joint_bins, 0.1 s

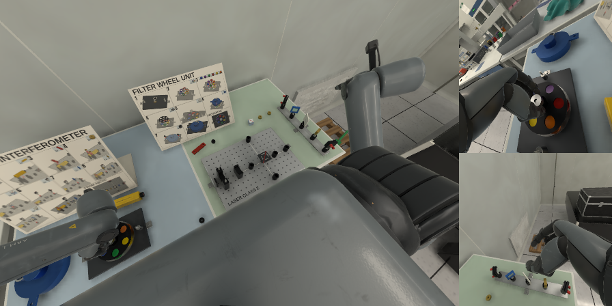R joints -24 28 44 134 17 -83 87, 337 -624 319, 64 -5 -77, -9 -100 -1, 19, tips 17 22 123, 26 71 125, 6 44 75, -13 40 66. L joints 60 81 -109 136 60 -90 -166, 309 341 61, 0 0 -100, 45 -89 0, 26, tips 18 -25 124, 25 -68 125, 6 -68 125, -14 -43 56. Torso joints 797. Base. Head -28 60. Camera 109 -32 674, 44 -23 -87, -47 -88 0

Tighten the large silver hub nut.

128 128 128 128 128 128 128 51 128 128 128 128 128 128 128 128 128 128 128 128 128 127 139 120 156 131 146 91 128 128 128 128 128 128 128 128 128 128 128 130 128 128 128 128 128 128
